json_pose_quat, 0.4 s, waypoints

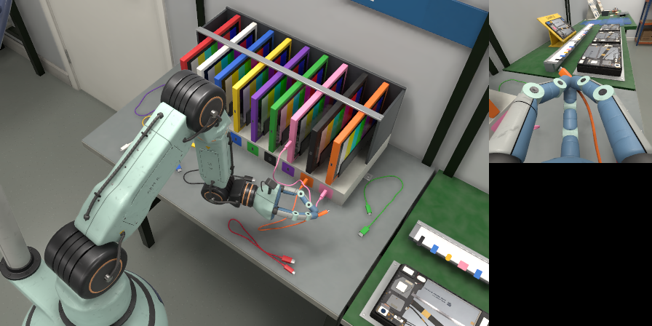R 445 -245 141, 36 -93 -7, -77 -26 -58, 0, tips 0 -6 147, 4 4 149, -8 4 146. Base. Camera -185 -526 1205, 48 38 -79, 61 -79 -1
{"arm": {"position": [0.445, -0.245, 0.141], "rotation": [0.196, 0.449, -0.577, 0.654], "gripper": 0.000, "thumb": [0.000, -0.006, 0.147], "index": [0.004, 0.004, 0.149], "middle": [-0.008, 0.004, 0.146]}, "base": [0.000, 0.000, 0.000]}

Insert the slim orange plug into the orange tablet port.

{"arm": {"position": [0.472, -0.229, 0.153], "rotation": [0.224, 0.568, -0.397, 0.685], "thumb": [0.000, 0.002, 0.143], "index": [-0.006, -0.004, 0.142], "middle": [-0.001, 0.000, 0.142]}}
